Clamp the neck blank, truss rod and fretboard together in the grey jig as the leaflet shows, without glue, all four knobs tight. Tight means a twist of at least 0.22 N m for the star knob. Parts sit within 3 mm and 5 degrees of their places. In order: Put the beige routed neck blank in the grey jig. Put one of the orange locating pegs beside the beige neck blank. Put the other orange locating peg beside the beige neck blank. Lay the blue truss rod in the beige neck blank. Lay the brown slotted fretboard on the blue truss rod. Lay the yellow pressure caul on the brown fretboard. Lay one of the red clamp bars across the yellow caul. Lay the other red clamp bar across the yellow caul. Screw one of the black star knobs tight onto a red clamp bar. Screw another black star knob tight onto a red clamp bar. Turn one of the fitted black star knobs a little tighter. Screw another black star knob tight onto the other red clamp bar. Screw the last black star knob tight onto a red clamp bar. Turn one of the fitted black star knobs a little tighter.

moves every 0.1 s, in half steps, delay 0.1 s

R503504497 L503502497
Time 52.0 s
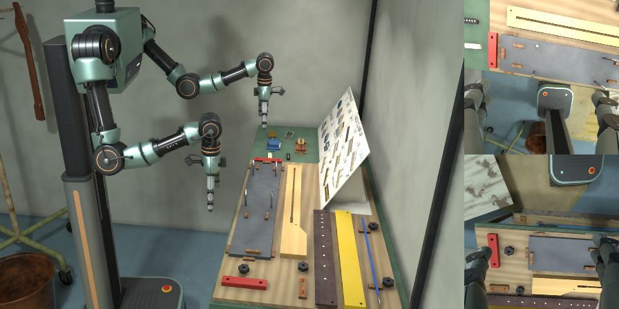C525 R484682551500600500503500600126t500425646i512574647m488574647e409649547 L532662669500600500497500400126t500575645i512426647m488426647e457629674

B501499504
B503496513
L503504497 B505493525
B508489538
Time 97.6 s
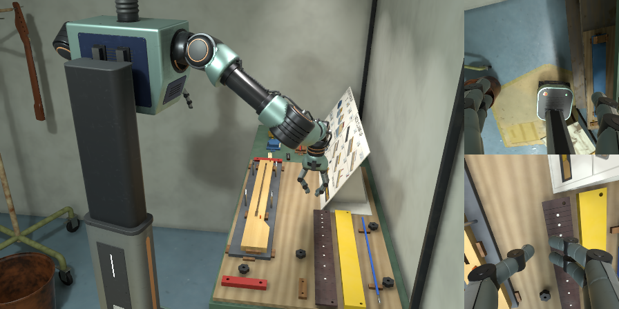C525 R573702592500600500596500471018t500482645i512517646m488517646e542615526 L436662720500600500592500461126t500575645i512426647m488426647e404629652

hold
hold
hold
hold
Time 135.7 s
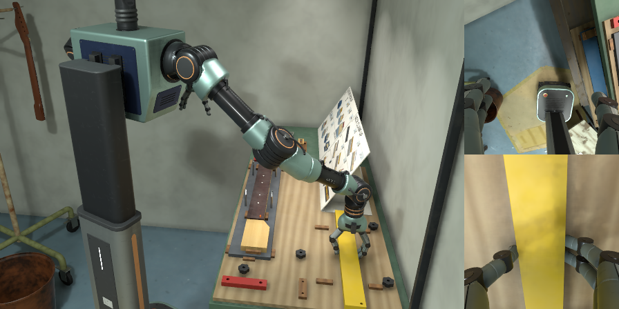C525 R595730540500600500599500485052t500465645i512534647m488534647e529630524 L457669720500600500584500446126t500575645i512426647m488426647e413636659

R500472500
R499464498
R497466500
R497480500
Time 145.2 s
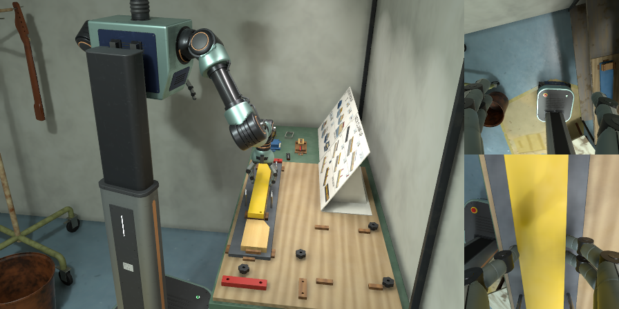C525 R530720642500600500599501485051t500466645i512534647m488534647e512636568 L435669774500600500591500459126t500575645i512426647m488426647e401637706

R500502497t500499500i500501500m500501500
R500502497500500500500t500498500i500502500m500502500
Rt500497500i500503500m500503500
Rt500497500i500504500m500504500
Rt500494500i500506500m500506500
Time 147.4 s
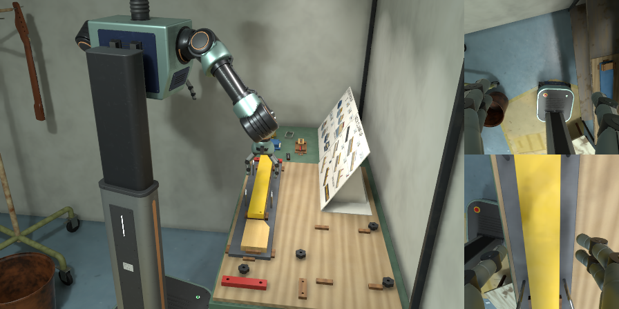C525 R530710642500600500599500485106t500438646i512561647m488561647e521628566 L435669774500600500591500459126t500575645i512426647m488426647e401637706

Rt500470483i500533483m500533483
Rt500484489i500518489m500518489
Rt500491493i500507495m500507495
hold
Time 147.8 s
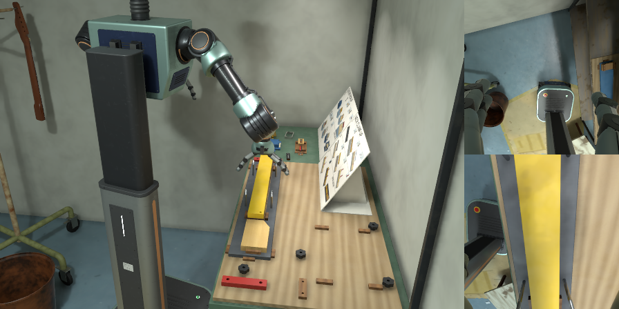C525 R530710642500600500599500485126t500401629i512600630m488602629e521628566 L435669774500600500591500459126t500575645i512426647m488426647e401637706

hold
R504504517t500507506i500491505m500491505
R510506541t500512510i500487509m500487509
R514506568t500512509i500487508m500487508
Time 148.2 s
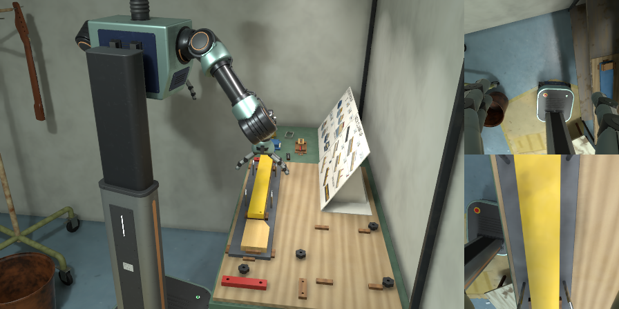C525 R531710646500600500599500485126t500404631i512594634m488595633e518634569 L435669774500600500591500459126t500575645i512426647m488426647e401637706

R515508588t500514510i500489508m500488508
R516508600t500506504i500493505m500492505
R516508600t500504503i500494504m500495504
R516508603i500497502m500499501
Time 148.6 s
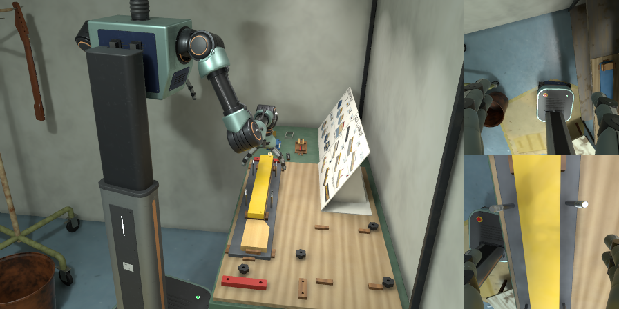C525 R533712664499600500599501485126t500415639i512584641m488584640e510647584 L435669774500600500591500459126t500575645i512426647m488426647e401637706

R516510600t500509504i500492503m500493503
R518514601t500501501i500497501m500497502
R518518601t500506503i500493503m500492504
R516520600t500498500i500503499m500501500
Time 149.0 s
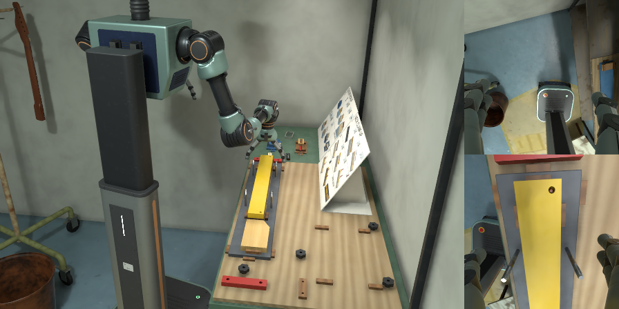C525 R537714688499600500599501485126t500419642i512578644m488579644e503655616 L435669774500600500591500459126t500575645i512426647m488426647e401637706

R518522599m500502499
R517522597
R516520593
R512516572
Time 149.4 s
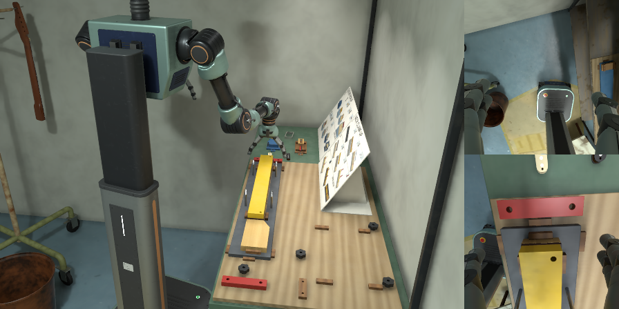C525 R540718707499600500599501485126t500418642i512581643m488581643e503652634 L435669774500600500591500459126t500575645i512426647m488426647e401637706

R509512552
R504506525
hold
hold
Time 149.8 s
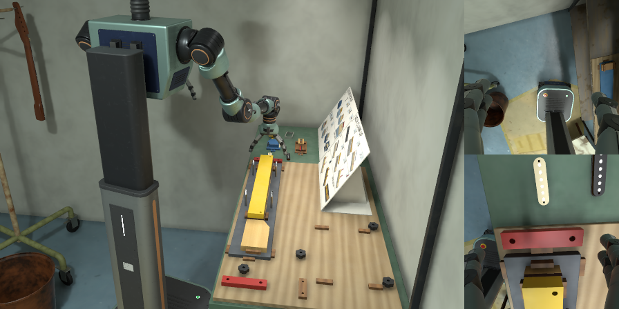C525 R542720717500600500599500485126t500418642i512581643m488581643e504646647 L435669775500600500591500459126t500575645i512426647m488426647e401637706

hold
hold
R503516497
R505532496
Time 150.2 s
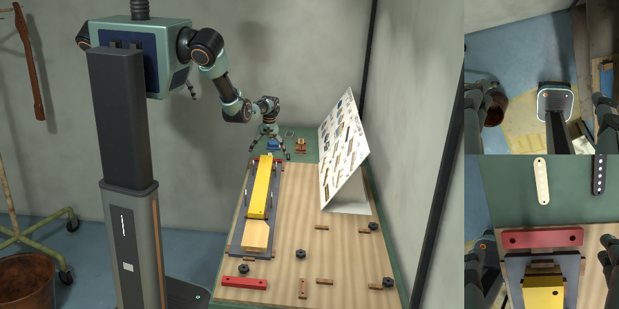C525 R542721717500600500599500485126t500418642i512581643m488581643e505646647 L435669774500600500591500459126t500575645i512426647m488426647e401637706

R503540495
R502542496
R500534497
R499524496
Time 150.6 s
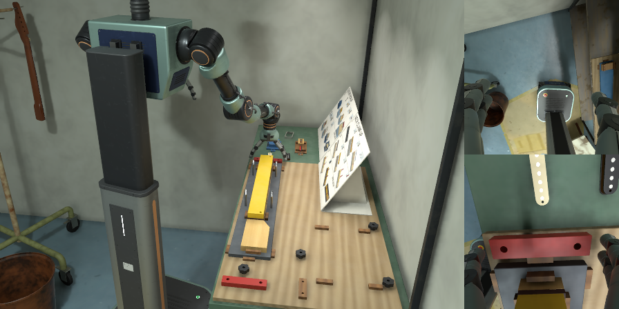C525 R542729717500600500599500485126t500418642i512581643m488581643e505644651 L435669774500600500591500459126t500575645i512426647m488426647e401637706

hold
hold
R500500497
hold
Rt500507504i500496503m500496503
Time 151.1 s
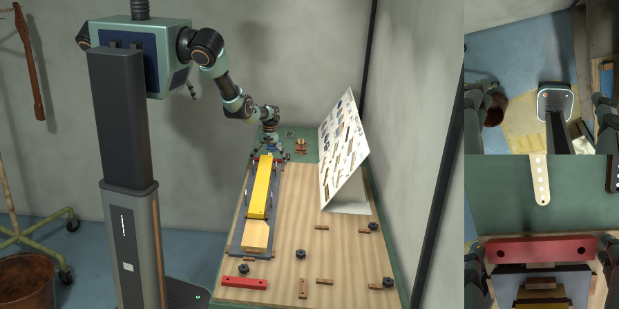C525 R542731717500600500599500485126t500418642i512581643m488581643e505644651 L435669774500600500591500459126t500575645i512426647m488426647e401637706

Rt500508504i500495503m500495503
Ri500494503m500494503
Rt500499499i500493502m500493502
Ri500498501m500498501
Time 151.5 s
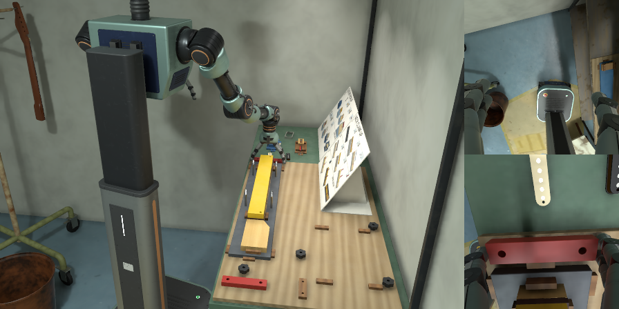C525 R542731717500600500599500485126t500423645i512577645m488577645e505644651 L435669774500600500591500459126t500575645i512426647m488426647e401637706

Rt500509503i500492503m500492503
Rt500523507i500485505m500486505
Rt500532508i500478506m500478506
R500500497
R502490496t500534507i500474505m500474505
R502476496
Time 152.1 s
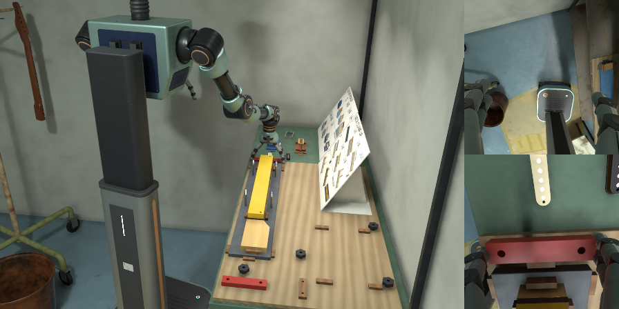C525 R542730717500600500599500485126t500425645i512574646m488574646e505644651 L435669774500600500591500459126t500575645i512426647m488426647e401637706

R500466497t500533507m500475505
R500462497
R499476496
R500492497
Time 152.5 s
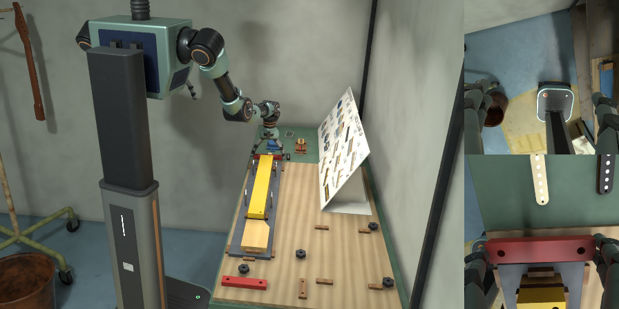C525 R542723717500600500599500485126t500424645i512572646m488572646e505646648 L435669774500600500591500459126t500575645i512426647m488426647e401637706

hold
hold
R498482488
R496462480
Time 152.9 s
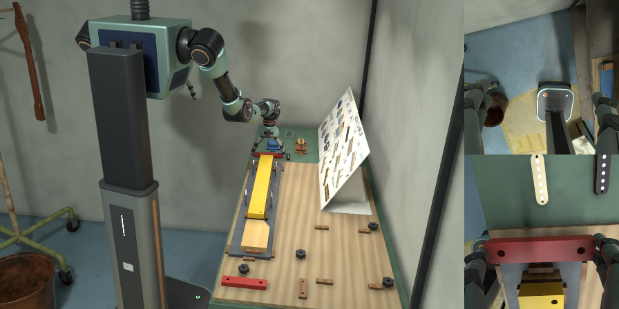C525 R542723717500600500599500485126t500424645i512572646m488572646e505646648 L435669775500600500591500459126t500575645i512426647m488426647e401637706

R494446461498502501500
R490438444
R490446424498500501500
R487462410
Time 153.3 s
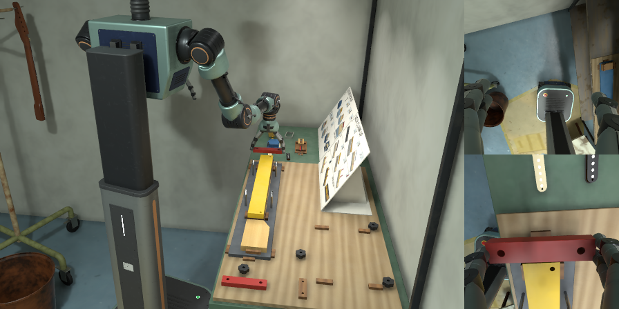C525 R540711708500600500599500484126t500424645i512572646m488572646e504652634 L435669774500600500591500459126t500575645i512426647m488426647e401637706

R488472402497500503500t500535507i500477505m500477505
R486478400
R487486405
R486494409
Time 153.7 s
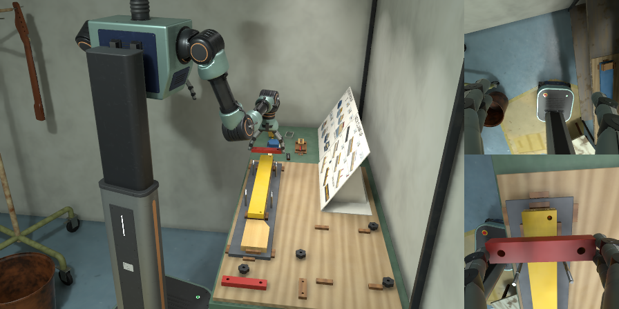C525 R537705688499600499599501485126t500425645i512573646m488573646e506654612 L435669774500600500591500459126t500575645i512426647m488426647e401637706

R491504428
R494510448
R497508474
hold
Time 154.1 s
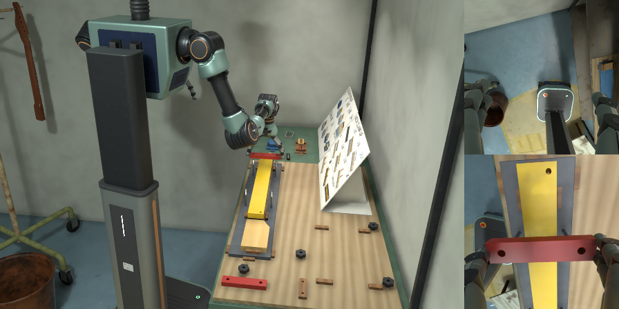C525 R535706674499600498599501485126t500425645i512573646m488573646e508652600 L435669774500600500591500459126t500575645i512426647m488426647e401637706

hold
hold
R500506497500500503500
R500512497
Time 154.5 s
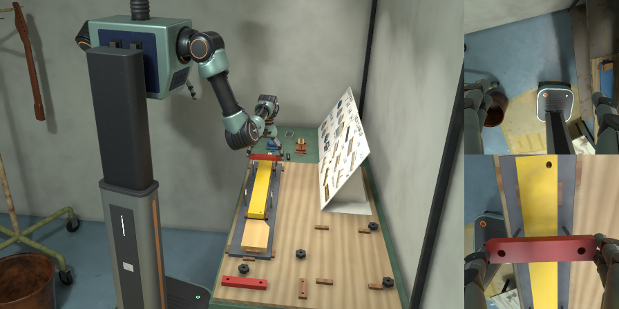C525 R535706674498600498599501485126t500425645i512573646m488573646e508652600 L435669775500600500591500459126t500575645i512426647m488426647e401637706

R500516497
R500514497
R500510497
hold
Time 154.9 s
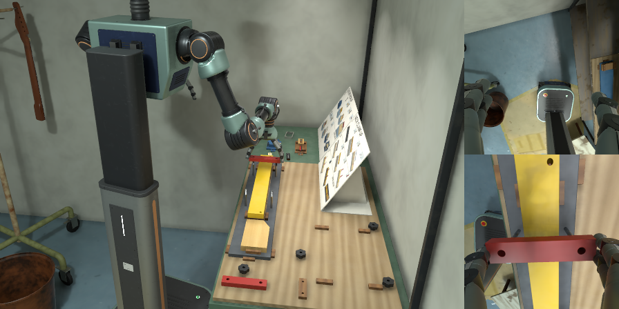C525 R535709674497600498599502485126t500425645i512573646m488573646e507653600 L435669774500600500591500459126t500575645i512426647m488426647e401637706

hold
hold
R502516496
R502530496
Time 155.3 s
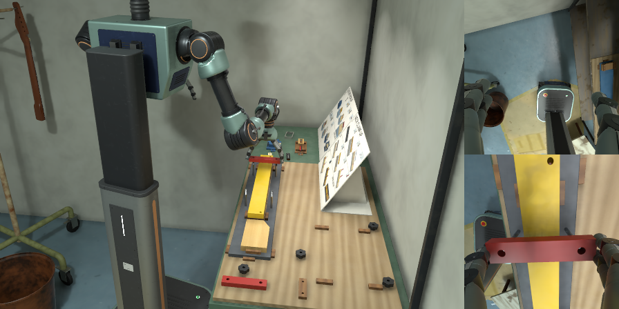C525 R535709675497600498599502485126t500425645i512573646m488573646e507653601 L435669774500600500591500459126t500575645i512426647m488426647e401637706

R500532497
R500524497
R500514497
hold
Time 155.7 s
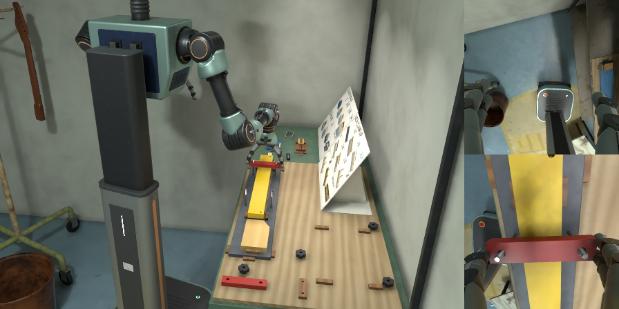C525 R535715674497600498599502485126t500425645i512573646m488573646e506653601 L435669774500600500591500459126t500575645i512426647m488426647e401637706

hold
Rt500526507i500482505m500483505
Rt500508503i500494502m500494502
Rt500499500i500501500m500501500
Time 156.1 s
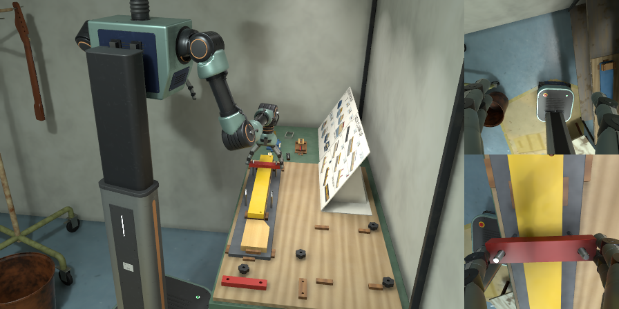C525 R535715674498600498599502485126t500424645i512573646m488573646e505654601 L435669774500600500591500459126t500575645i512426647m488426647e401637706

Rt500498499i500502500m500502500
Rt500498499i500503499m500503499
Rt500497498i500503499m500503499
Rt500493496i500507496m500507496
Rt500495497i500506497m500506497
